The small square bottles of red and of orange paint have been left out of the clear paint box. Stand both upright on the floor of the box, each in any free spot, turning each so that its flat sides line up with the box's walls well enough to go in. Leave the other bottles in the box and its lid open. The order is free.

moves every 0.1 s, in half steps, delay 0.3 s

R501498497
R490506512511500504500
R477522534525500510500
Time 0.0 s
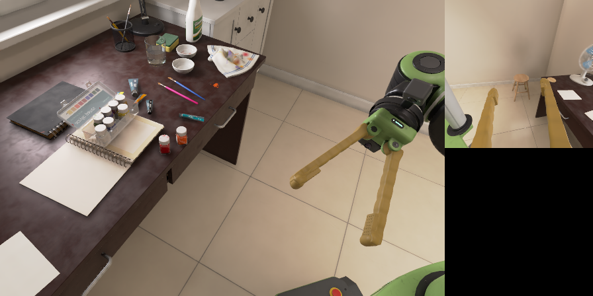C548 R542580295439530427421477557096e642474255

R460540560540500514500
R448550579553500516500
R443552588560498517500
R443554593563494516500
R444552595564492513500
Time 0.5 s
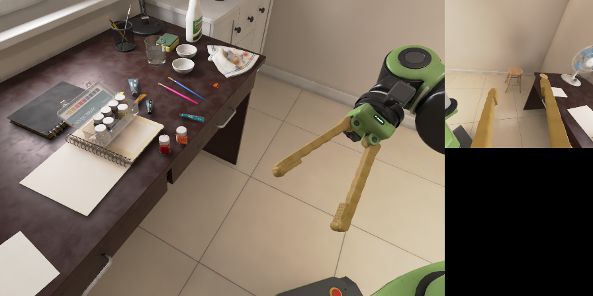C548 R535588307436542436424455547096e637472263

R443552597565492510500
R446550598564490508500
R447550600564486504500
R447550600565484501500
R448550599564484499500
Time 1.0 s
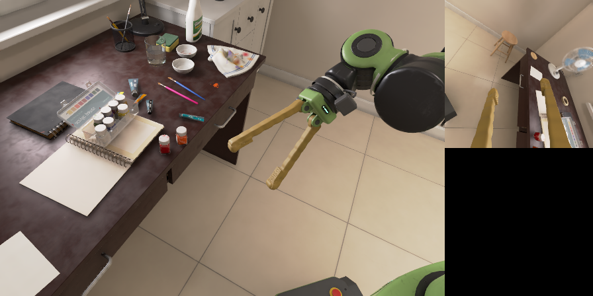C548 R520603333434564460429430506096e628472276

R450550598563482496500
R451550600563480491460
R453552599562478490460
R455556598560478486460
R454558596558478482460
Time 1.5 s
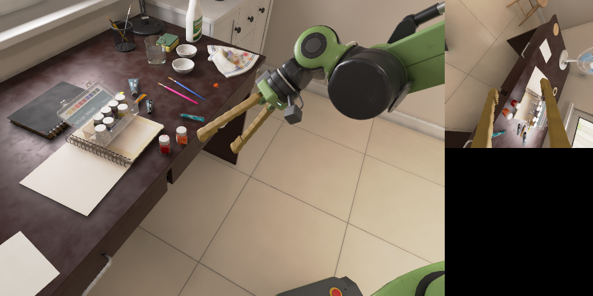C548 R506617360440579490432442455096e615474290

R456558595555476480460
R462552586548478481461
R469542569539484483500
R480528546527490487500
R488516526518494491500
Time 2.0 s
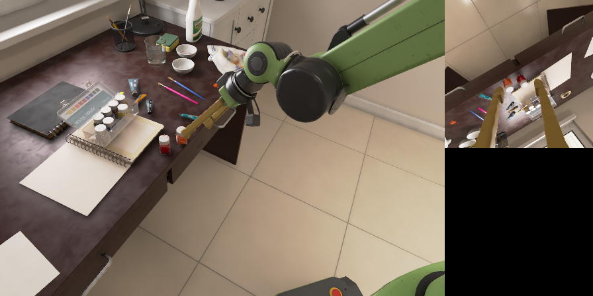C548 R494633386451585518441483421061e596480305

R495508513509496496500
R498502505505498497500
R499500503
hold
hold
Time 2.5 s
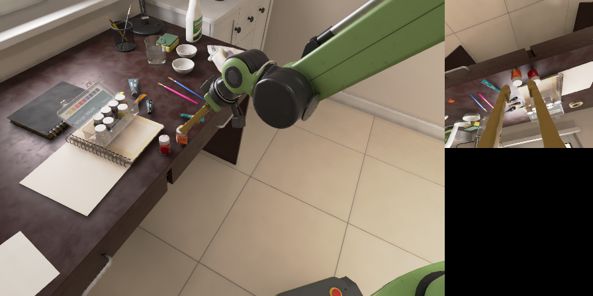C548 R491638394456585528445499416040e589484310

hold
hold
R501496497
hold
R500496496
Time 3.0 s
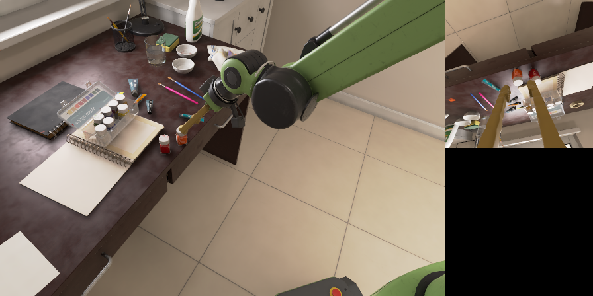C548 R490638394456585529445500416040e589484310

hold
hold
R500500500500498500500
R496512506500490500500
R491524513502482499500
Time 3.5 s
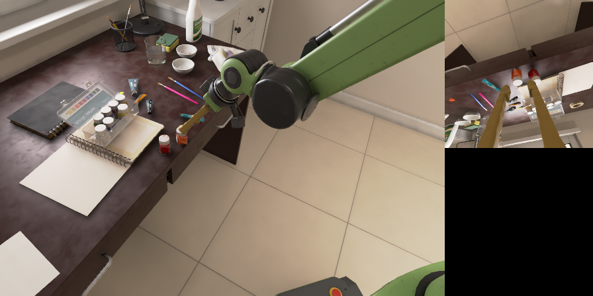C548 R490637393456585529445500416040e589484309

R486536516501480497500
R484538512501482497500
R488530508500488500500
R493520504500496500478
R496510500
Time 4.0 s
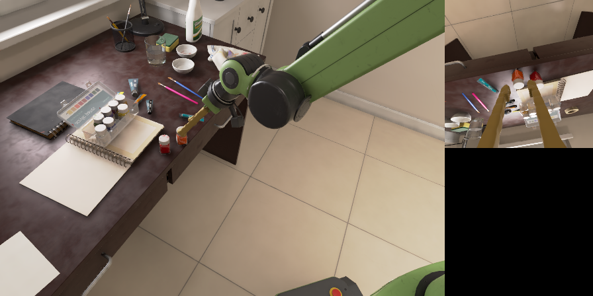C548 R488645397454586523457501410040e584488317

R496506500
hold
hold
hold
hold
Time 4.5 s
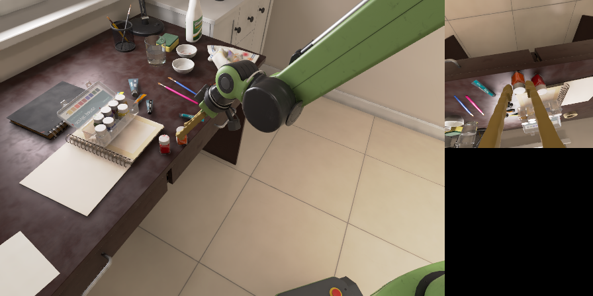C548 R487648398453586522459501409028e581491319

hold
R492474502500496500500
R486446507500492500500
R477426512500480500500
R468422516501468502500
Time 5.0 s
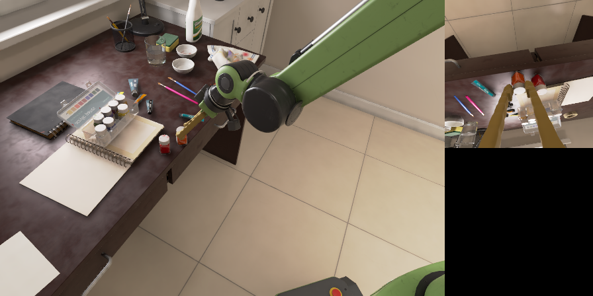C548 R486647398453586521460501408027e582490319

R458428523501462502500
R447436528501462502500
R436454534501462502500
R431470536501462502500
R426484541501462502500
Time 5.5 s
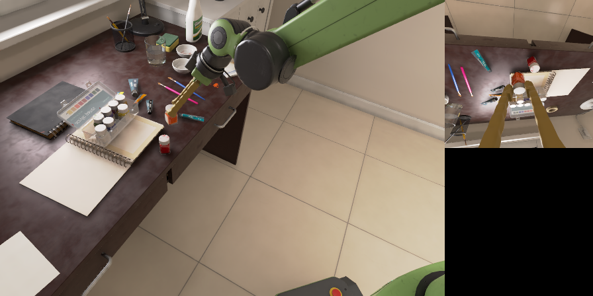C548 R476628403450586507487501401027e586488317

R426492541501462502500
R427498543501462502500
R428502540499462503500
R437508535499468503500
R451512527501474502500
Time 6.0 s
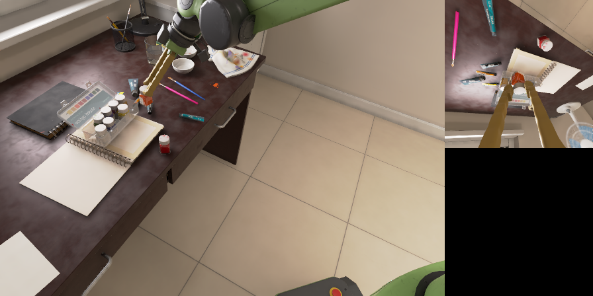C548 R457625415451586489522500403027e575499330

R468510516
R480508510
R491504504500500500500
R496502502
hold
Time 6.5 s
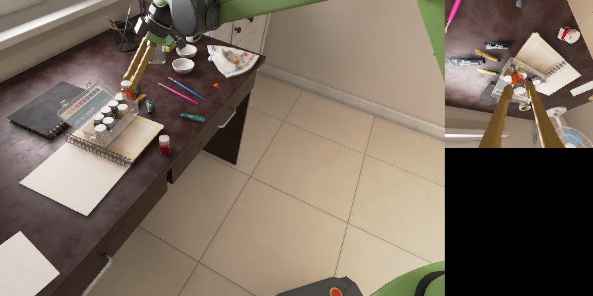C548 R445628421453586479540500409027e565512340

hold
R499508503503500501500
R500520509
R501534506501500502500
R501540502501500502500
